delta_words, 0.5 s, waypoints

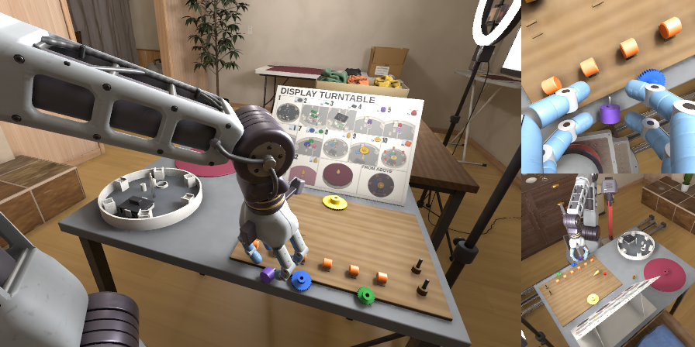R 41 364 347, 16 97 19, 75 0 -66, 34, tips 18 -25 147, 18 25 147, -18 25 147, -18 -25 147. Base. Camera 1168, 2 48 88, 100 -5 0

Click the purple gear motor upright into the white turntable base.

R right 2 down 20 away 1 tipaway 0t500499500i500500500m500500500r500500500 B500500500
